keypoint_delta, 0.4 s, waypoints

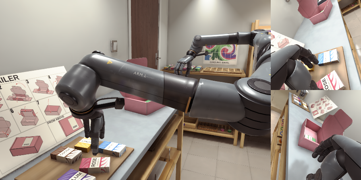R 309 226 1316, -12 99 -7, -84 -14 -53, 40, tips 16 19 124, 26 75 125, 6 75 124, -15 75 120. L -114 284 540, 0 100 6, 7 6 -100, 66, tips 17 -6 123, 27 -87 125, 6 -88 125, -16 -89 121. Base. Camera 1240, 0 24 97, 100 1 0

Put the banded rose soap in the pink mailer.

R500500500504501503497499498t500500500i500500500m500500500r500499500 L500569498500500504501501495t500500500i500500500m500500500r500501500 B500500500
